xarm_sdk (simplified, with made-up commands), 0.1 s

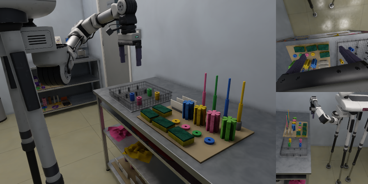R 536 -115 321, 0 0 -100, 0 100 0, 110. Base. Camera 55 -795 471, 57 75 -33, 79 -62 -5
arm.set_servo_cartesian([536.1, -115.2, 320.9, -180.0, -0.1, 180.0])
arm.set_gripper_position(850)
base.move(0.0, 0.0, 0.0)

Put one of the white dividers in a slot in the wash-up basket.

arm.set_servo_cartesian([535.3, -115.0, 321.4, -180.0, 0.0, 180.0])
base.move(41.2, -26.7, -3.6)
